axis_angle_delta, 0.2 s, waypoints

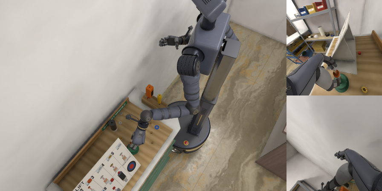R 265 -58 379, -5 96 28, 99 1 15, 96, tips 15 -12 123, 21 106 124, 4 106 125, -13 107 122, -28 104 102. L 256 601 156, 35 12 -93, 33 -94 0, 36, tips 15 -21 124, 24 -72 125, 6 -72 125, -10 -41 62, -22 -39 57. Camera -21 972 1500, 22 -46 -86, -92 -40 -2

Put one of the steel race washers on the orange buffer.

right position: 0.0 0.0 0.0
left position: 0.0 0.0 2.1; rotation: 0.26 -0.94 -0.20 0.3; gripper: 3.6; thumb: 0.0 0.1 0.0; index: 0.0 0.0 0.0; middle: 0.0 0.0 0.0; ring: 0.0 0.0 0.2; little: 0.1 0.0 0.0
